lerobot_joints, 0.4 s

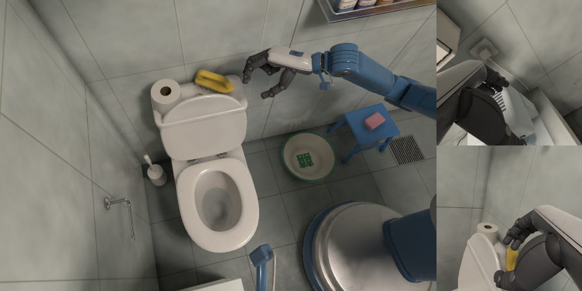R joints -24 35 49 139 31 -70 49, 513 -632 994, 56 2 -83, 60 -70 39, 57, tips 22 26 177, 33 105 178, 9 105 178, -14 57 94, -30 55 85. L joints 99 17 -68 81 62 -97 57, 833 -10 1252, 0 0 -100, -100 0 0, 136, tips 22 15 175, 30 -149 177, 6 -149 178, -18 -150 173, -40 -147 146. Torso joints 328. Camera 772 -90 1849, -9 -39 -92, -97 23 0
{"right_j1.pos": -24.0, "right_j2.pos": 34.5, "right_j3.pos": 48.6, "right_j4.pos": 138.5, "right_j5.pos": 31.0, "right_j6.pos": -69.7, "right_j7.pos": 48.8, "right_grip.pos": 42, "right_thumb_x.pos": 21.6, "right_thumb_y.pos": 26.5, "right_thumb_z.pos": 176.9, "right_index_x.pos": 33.3, "right_index_y.pos": 105.4, "right_index_z.pos": 178.1, "right_middle_x.pos": 8.5, "right_middle_y.pos": 104.8, "right_middle_z.pos": 177.9, "right_ring_x.pos": -14.2, "right_ring_y.pos": 56.7, "right_ring_z.pos": 93.6, "right_little_x.pos": -30.2, "right_little_y.pos": 55.0, "right_little_z.pos": 84.9, "left_j1.pos": 99.3, "left_j2.pos": 16.9, "left_j3.pos": -68.4, "left_j4.pos": 81.0, "left_j5.pos": 61.5, "left_j6.pos": -97.3, "left_j7.pos": 57.1, "left_grip.pos": 100, "left_thumb_x.pos": 21.5, "left_thumb_y.pos": 15.5, "left_thumb_z.pos": 175.3, "left_index_x.pos": 29.9, "left_index_y.pos": -148.5, "left_index_z.pos": 177.0, "left_middle_x.pos": 5.7, "left_middle_y.pos": -149.1, "left_middle_z.pos": 177.9, "left_ring_x.pos": -17.7, "left_ring_y.pos": -149.9, "left_ring_z.pos": 172.6, "left_little_x.pos": -39.8, "left_little_y.pos": -147.1, "left_little_z.pos": 145.8, "t1.pos": 328.5}

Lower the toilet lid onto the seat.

{"right_j1.pos": -15.2, "right_j2.pos": 24.2, "right_j3.pos": 38.7, "right_j4.pos": 133.9, "right_j5.pos": 9.6, "right_j6.pos": -63.3, "right_j7.pos": 58.3, "right_grip.pos": 39, "right_thumb_x.pos": 21.6, "right_thumb_y.pos": 28.6, "right_thumb_z.pos": 176.9, "right_index_x.pos": 33.3, "right_index_y.pos": 103.5, "right_index_z.pos": 178.1, "right_middle_x.pos": 8.5, "right_middle_y.pos": 104.1, "right_middle_z.pos": 177.8, "right_ring_x.pos": -14.2, "right_ring_y.pos": 57.7, "right_ring_z.pos": 93.6, "right_little_x.pos": -30.2, "right_little_y.pos": 56.0, "right_little_z.pos": 84.9, "left_j1.pos": 99.3, "left_j2.pos": 16.9, "left_j3.pos": -68.4, "left_j4.pos": 81.0, "left_j5.pos": 61.5, "left_j6.pos": -97.3, "left_j7.pos": 57.1, "left_grip.pos": 100, "left_thumb_x.pos": 21.5, "left_thumb_y.pos": 15.5, "left_thumb_z.pos": 175.3, "left_index_x.pos": 29.9, "left_index_y.pos": -148.5, "left_index_z.pos": 177.0, "left_middle_x.pos": 5.7, "left_middle_y.pos": -149.1, "left_middle_z.pos": 177.9, "left_ring_x.pos": -17.7, "left_ring_y.pos": -149.9, "left_ring_z.pos": 172.6, "left_little_x.pos": -39.8, "left_little_y.pos": -147.1, "left_little_z.pos": 145.8, "t1.pos": 328.8}
